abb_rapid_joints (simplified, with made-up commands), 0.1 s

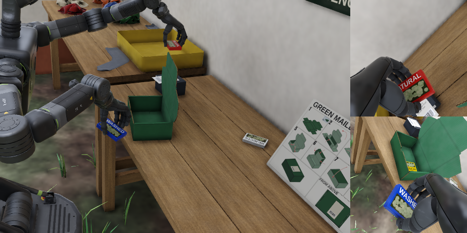R joints 89 82 -73 132 94 -60 0, 378 -240 140, 1 0 -100, 65 76 0, 53, tips 15 10 124, 21 78 125, 4 78 125, -12 72 121, -27 75 109. L joints 103 29 -65 62 62 -85 30, 685 229 282, 0 0 -100, -100 -3 0, 53, tips 15 -9 124, 21 -77 126, 4 -77 125, -12 -76 122, -27 -73 109. Torso joints 208. Base. Camera 296 -1419 851, 22 85 -49, 98 -20 9
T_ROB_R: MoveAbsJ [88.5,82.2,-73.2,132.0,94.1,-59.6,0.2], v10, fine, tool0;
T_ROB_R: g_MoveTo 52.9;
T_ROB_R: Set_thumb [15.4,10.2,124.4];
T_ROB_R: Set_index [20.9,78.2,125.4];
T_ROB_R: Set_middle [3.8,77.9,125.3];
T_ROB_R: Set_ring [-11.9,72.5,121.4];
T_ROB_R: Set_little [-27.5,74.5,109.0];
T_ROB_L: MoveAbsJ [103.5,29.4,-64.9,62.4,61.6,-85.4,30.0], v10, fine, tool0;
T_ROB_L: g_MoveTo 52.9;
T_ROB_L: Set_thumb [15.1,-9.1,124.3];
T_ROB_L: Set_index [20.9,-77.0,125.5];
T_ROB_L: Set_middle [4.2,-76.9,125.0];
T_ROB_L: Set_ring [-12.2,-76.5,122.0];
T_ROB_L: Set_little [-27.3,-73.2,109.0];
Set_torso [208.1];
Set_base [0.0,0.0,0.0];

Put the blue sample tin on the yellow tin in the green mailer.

T_ROB_R: MoveAbsJ [88.5,82.2,-73.2,132.0,94.0,-59.6,0.2], v20, fine, tool0;
T_ROB_R: g_MoveTo 38.2;
T_ROB_R: Set_thumb [16.0,30.2,122.4];
T_ROB_R: Set_index [20.5,66.7,124.2];
T_ROB_R: Set_middle [3.9,72.3,124.2];
T_ROB_R: Set_ring [-12.5,70.3,121.3];
T_ROB_R: Set_little [-27.4,75.0,109.1];
T_ROB_L: MoveAbsJ [106.2,28.7,-61.9,65.3,68.3,-88.3,21.4], v400, fine, tool0;
T_ROB_L: g_MoveTo 37.9;
T_ROB_L: Set_thumb [15.5,-28.0,122.3];
T_ROB_L: Set_index [21.0,-66.7,124.2];
T_ROB_L: Set_middle [3.8,-71.0,124.0];
T_ROB_L: Set_ring [-12.7,-73.4,121.1];
T_ROB_L: Set_little [-27.3,-73.1,109.0];
Set_torso [208.9];
Set_base [0.1,0.0,0.0];
